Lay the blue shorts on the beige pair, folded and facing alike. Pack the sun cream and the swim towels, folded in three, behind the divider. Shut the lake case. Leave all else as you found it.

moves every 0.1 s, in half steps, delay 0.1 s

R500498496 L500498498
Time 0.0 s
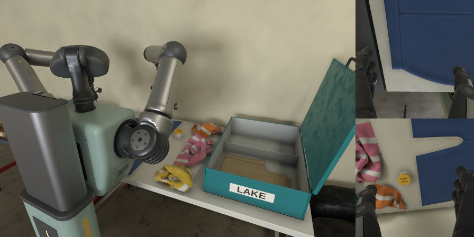C523 R480602534499600500412499548126t500425645i523574647m500574647r477574647e495525458 L375617545499600500588501453126t500576645i523426647m500426647r477426647e320528496

E492498
E470495
E438489
E406483
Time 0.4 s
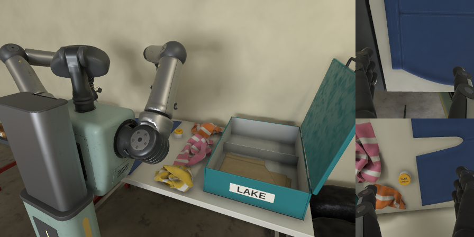C523 R480602534500600500412500548126t500425645i523574647m500574647r477574647e495525458 L375617545499600499588500453126t500576645i523426647m500426647r477426647e320528496

E378478
E359474
E353473
E358474
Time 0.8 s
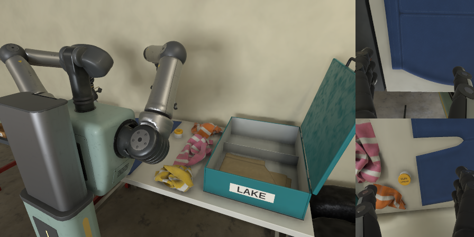C523 R480602534500600500412500548126t500425645i523574647m500574647r477574647e495525458 L375617545499600499588500453126t500576645i523426647m500426647r477426647e320528496

E376478
E403483
E437489
hold
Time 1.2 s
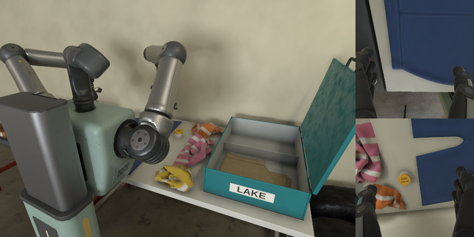C523 R480602534500600500412500548126t500425645i523574647m500574647r477574647e495525458 L375617545499600499588500453126t500576645i523426647m500426647r477426647e320528496

hold
hold
hold
hold
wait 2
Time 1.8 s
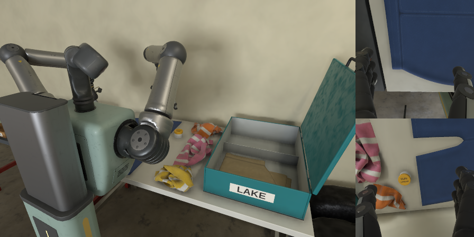C523 R480602534500600500412500547126t500425645i523574647m500574647r477574647e495525458 L375617545499600500588500453126t500576645i523426647m500426647r477426647e320528496

E488488
E462461
E429428
L502498496 E403403
E393393
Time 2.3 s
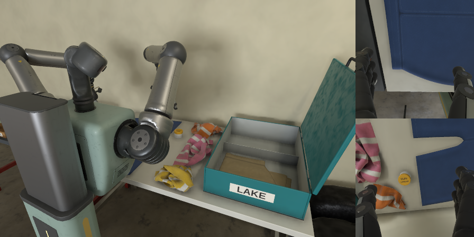C523 R480602534500600500412500547126t500425645i523574647m500574647r477574647e495525458 L375617545499600499588500453126t500576645i523426647m500426647r477426647e320528496

E402402
E430430
hold
hold
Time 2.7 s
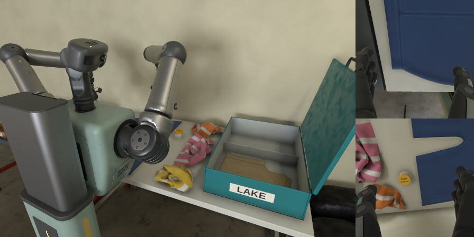C523 R480602534500600500412500548126t500425645i523574647m500574647r477574647e495525458 L375617545499600500588500453126t500576645i523426647m500426647r477426647e320528496

hold
hold
hold
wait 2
E509500
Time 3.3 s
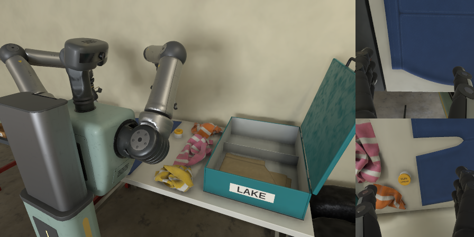C523 R480602534500600500412500548126t500425645i523574647m500574647r477574647e495525458 L375617545499600499588500453126t500576645i523426647m500426647r477426647e320528496

E530500
E561500
E594500
E621500
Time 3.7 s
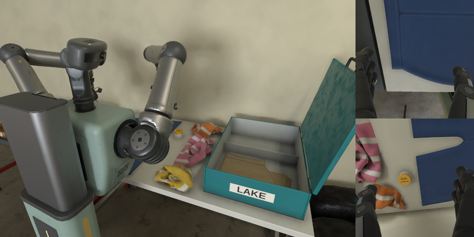C523 R480602534500600500412500547126t500425645i523574647m500574647r477574647e495525458 L375617545499600500588500453126t500576645i523426647m500426647r477426647e320528496

E641500
E648500
E644500
E628500
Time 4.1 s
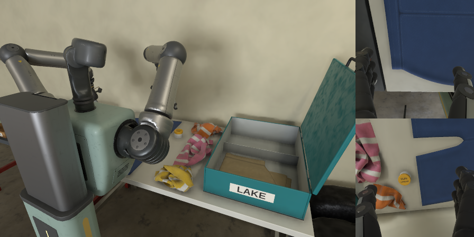C523 R480602534500600500412500548126t500425645i523574647m500574647r477574647e495525458 L375617545499600500588500453126t500576645i523426647m500426647r477426647e320528496

E602500
E568500
hold
hold
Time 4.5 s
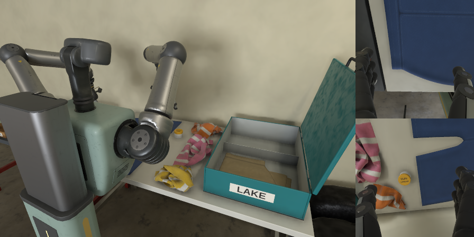C523 R480602534500600500412500547126t500425645i523574647m500574647r477574647e495525458 L375617545499600500588500453126t500576645i523426647m500426647r477426647e320528496

hold
hold
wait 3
E507501
E528504
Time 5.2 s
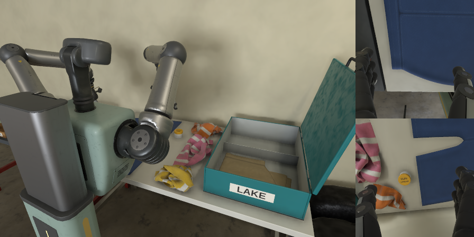C523 R480602534500600500412500548126t500425645i523574647m500574647r477574647e495525458 L375617545499600500588500453126t500576645i523426647m500426647r477426647e320528496

E559509
E591514
E618518
E637521
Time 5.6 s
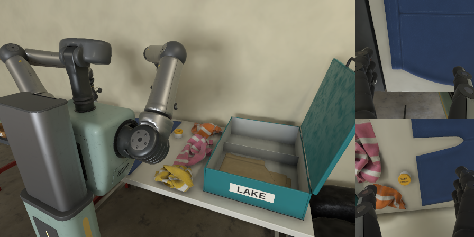C523 R480602534500600500412500548126t500425645i523574647m500574647r477574647e495525458 L375617545499600500588500453126t500576645i523426647m500426647r477426647e320528496

E644522
E638521
E620519
E591514
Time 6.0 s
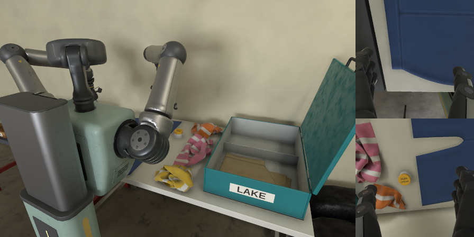C523 R480602534500600500412500548126t500425645i523574647m500574647r477574647e495525458 L375617545499600499588500453126t500576645i523426647m500426647r477426647e320528496

E555509
hold
hold
hold
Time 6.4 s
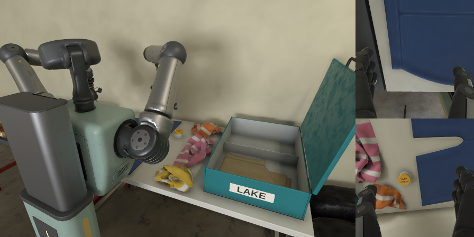C523 R480602534500600500412500547126t500425645i523574647m500574647r477574647e495525458 L375617545499600500588500453126t500576645i523426647m500426647r477426647e320528496

hold
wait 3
R501494498 L500492497
R501484498e498488503 L500484497e503486502
R501474496e500474503 L501472498e502472504
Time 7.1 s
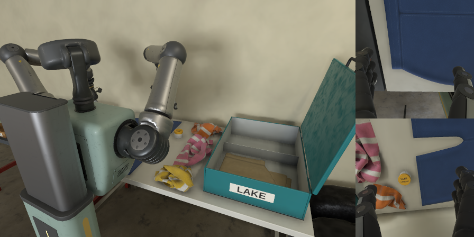C523 R480601534500600500412500547126t500425645i523574647m500574647r477574647e494525458 L375617545499600499588500453126t500576645i523426647m500426647r477426647e320528496

R501462496e500464503 L502462497e502462504
R501456496e496462505 L501454496e503458502
R500448497e493458502 L500448497e504454498
R500448497e493458502 L501448498e504454501
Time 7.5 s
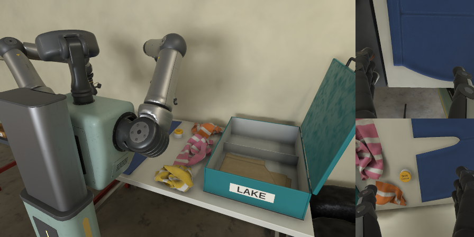C523 R480594534500600500412500548126t500425645i523574647m500574647r477574647e495518458 L375609545499600499588500453126t500576645i523426647m500426647r477426647e320521496

R501452496e495460504 L501452496e503458502
R502456497e495460504 L501454496e503458502
R501456498e496460502 L501454498e503456502
R500456497e498460503 L501456498e503458502
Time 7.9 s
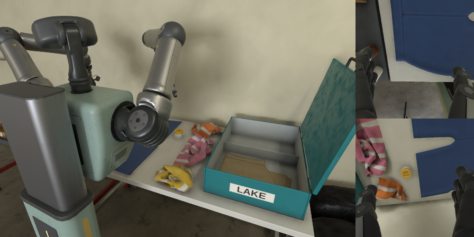C523 R480583534500600500412500547126t500425645i523574647m500574647r477574647e494508457 L375599545499600500588500453126t500576645i523426647m500426647r477426647e320511496

R501458496e499462504 L500460497e502460504
R501460496e499462504 L501460496e502460504
R501460496e498462503 L502458497e502458504
R502458497e498462503 L501456498e503458502
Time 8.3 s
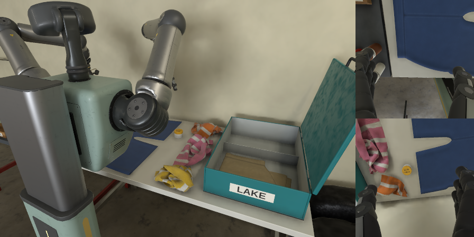C523 R480574534500600500412500547126t500425645i523574647m500574647r477574647e494499457 L375590545499600499588500453126t500576645i523426647m500426647r477426647e320502496

R502458497e498462503 L500458497e503460502
R500456497e495462504 L501456496e503458502
R500458497e496462505 L501458496e502460504
R501458496e498462503 L501456498e502458504
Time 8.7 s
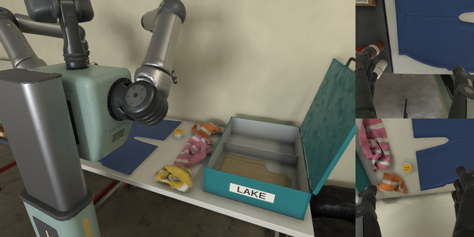C523 R480565534500600500412500548126t500425645i523574647m500574647r477574647e494489457 L375580545499600499588500453126t500576645i523426647m500426647r477426647e320492496

R501460496e498462503 L501458498e504460505
R502458497e498462503 L501458496e503458502
R502462497e499462504 L501462496e502460504
R501472496e504468505 L501472496e501466508
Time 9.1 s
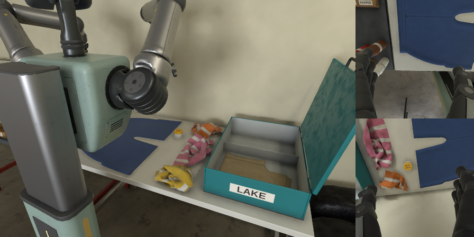C523 R480555534500600500412500547126t500425645i523574647m500574647r477574647e494480457 L375571545499600499588500453126t500576645i523426647m500426647r477426647e320483496

R501482496e502480507 L501482498e501478508
R500494497 L501492498
hold
hold
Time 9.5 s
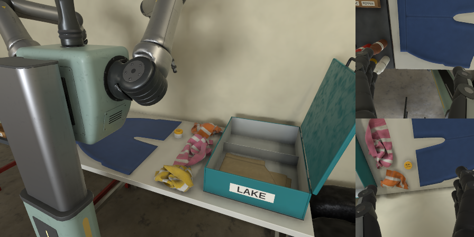C523 R480552534500600500412500548126t500425645i523574647m500574647r477574647e495475458 L375568545499600500588500453126t500576645i523426647m500426647r477426647e320478497

hold
hold
R501496496 L501496496
R501486496e496490502 L501486496e503488502
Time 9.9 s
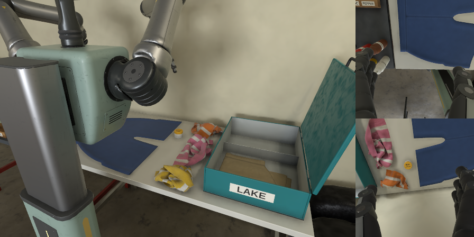C523 R480552534500600500412500548126t500425645i523574647m500574647r477574647e495475458 L375567545499600500588500453126t500576645i523426647m500426647r477426647e320478497

R502470497e498474503 L500468497e503470502
R501454496e495462504 L500454497e503458502
R501448496e492458501 L501446496e504454501
R501448496e492458501 L501448496e504454501
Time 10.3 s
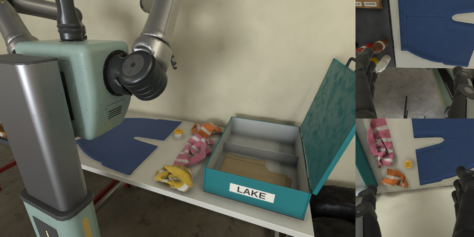C523 R480546534500600500412500547126t500425645i523574647m500574647r477574647e495470458 L375562545499600499588500453126t500576645i523426647m500426647r477426647e320473496

R501454496e495462504 L501454496e505458504
R500460497e496464505 L502460497e504460505
R501472498e502466507 L501470498e503464510
R502488497
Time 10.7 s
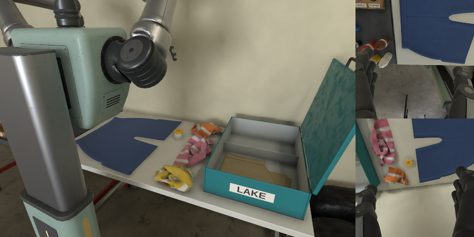C523 R480536534500600500412500547126t500425645i523574647m500574647r477574647e494460457 L375551545499600500588501453126t500576645i523426647m500426647r477426647e320463496

R501496496
hold
R501496496
hold
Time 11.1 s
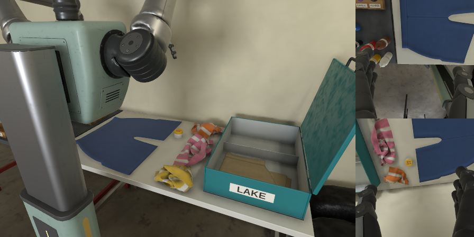C523 R480534534500600500412500548126t500425645i523574647m500574647r477574647e495458458 L375550545499600499588500453126t500576645i523426647m500426647r477426647e320461496

R504500491
R517508480
R531518466499500502500
R543526452498500503500
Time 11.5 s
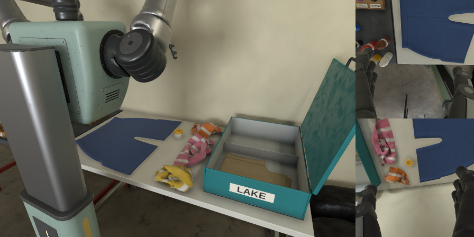C523 R481535533500600500412500547126t500425645i523574647m500574647r477574647e497458457 L375550545499600499588500453126t500576645i523426647m500426647r477426647e320461496

R552530444496500502500 L504496495
R555532444496500502500
R553532442496500502500
R553532442
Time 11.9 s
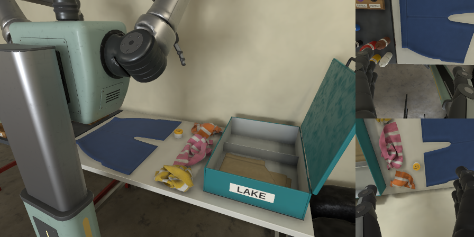C523 R492542522498600498412499548126t500425645i523574647m500574647r477574647e512459450 L375550545499600499588500453126t500576645i523426647m500426647r477426647e320461496

R553534442496500502500e549508464
R554534441496500502500
R554532441496500502500
R553532442496500502500
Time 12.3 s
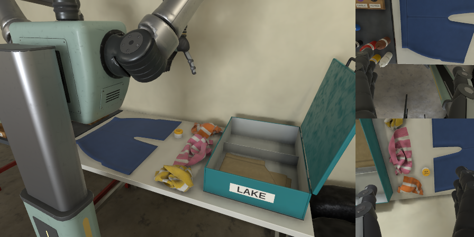C523 R503550510496600495412499548126t500425645i523574647m500574647r477574647e524461441 L375550545499600499588500453126t500576645i523426647m500426647r477426647e320461496

R555534444494500501500
R554534441
R554534441497500500500e534514461
R553532442496500502500
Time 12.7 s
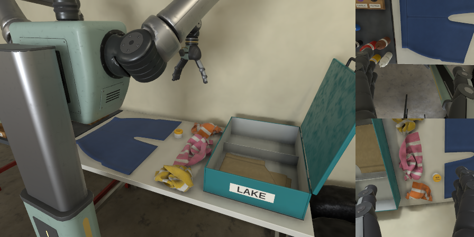C523 R515558497495600492412500547126t500425645i523574647m500574647r477574647e534465432 L375550545499600499588500453126t500576645i523426647m500426647r477426647e320461496

R553534442496500502500
R553534442496500502500
R553534442496500502500
R553534442494500501500
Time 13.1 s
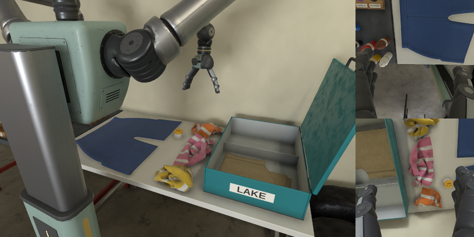C523 R527566485493599489412499547126t500425645i523574647m500574647r477574647e542469422 L375550545499600499588500453126t500576645i523426647m500426647r477426647e320461496

R553534442e532536464
R553534442497500500500
R554534441496500502500
R553532442496500502500
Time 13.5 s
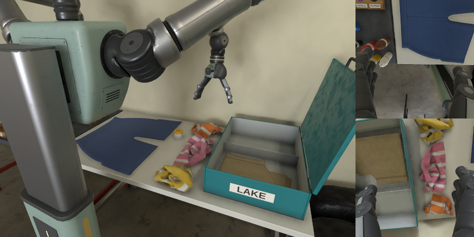C523 R539574473492599486412499547126t500425645i523574647m500574647r477574647e549476413 L375550545499600499588500453126t500576645i523426647m500426647r477426647e320461496

R552534444494500501500
R552534444
R553534442497500500500e518536466
R552534441496500502500e519544464
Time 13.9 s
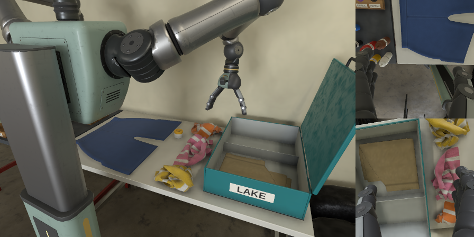C523 R551582460491598483412500547126t500425645i523574647m500574647r477574647e553483404 L375550545499600500588500453126t500576645i523426647m500426647r477426647e320461496

R552534441494500501500e517544468
R550532447e513540472
R543528452497500500500e510532477
R534524458496500502500e508526483
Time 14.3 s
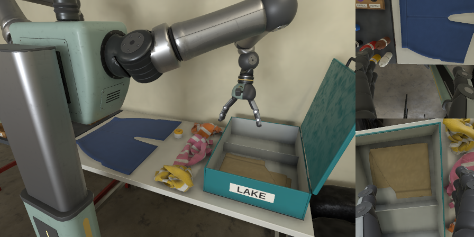C523 R562590448489598481412499547126t500425645i523574647m500574647r477574647e557492396 L376550545499600500588501453126t500576645i523426647m500426647r477426647e320461496

R527518468e506520489
R513508482
hold
R498498499
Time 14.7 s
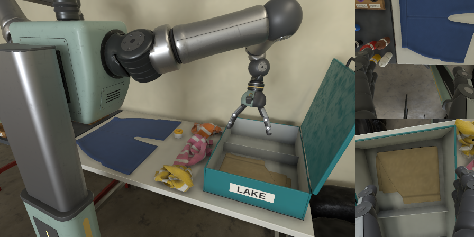C523 R568594442488597479412499547126t500425645i523574647m500574647r477574647e558497392 L376550545499600500588501453126t500576645i523426647m500426647r477426647e320461497

hold
hold
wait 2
R497496498
hold
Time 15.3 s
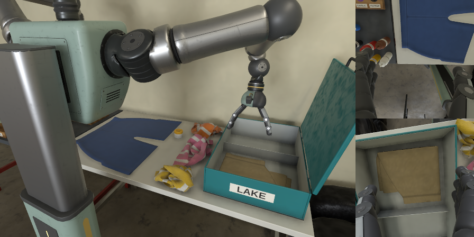C523 R568594442488597479412500547126t500425645i523574647m500574647r477574647e558497392 L376550545499600500588501453126t500576645i523426647m500426647r477426647e320461497

hold
hold
E492504
E471514
E441529
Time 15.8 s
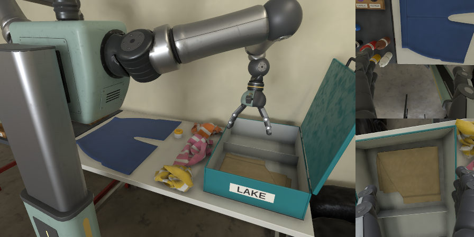C523 R568594442488597479412500547126t500425645i523574647m500574647r477574647e558497392 L375550545499600500588501453126t500576645i523426647m500426647r477426647e320461497

E408545
E380559
E360569
E350574
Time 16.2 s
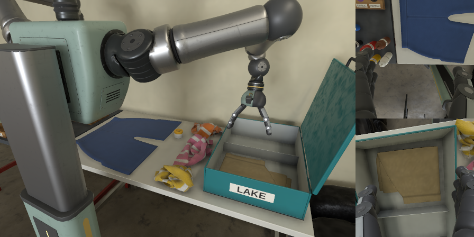C523 R568594442488597479412500547126t500425645i523574647m500574647r477574647e558497392 L375550545499600500588501453126t500576645i523426647m500426647r477426647e320461497

E350574
E361568
E383558
E412543
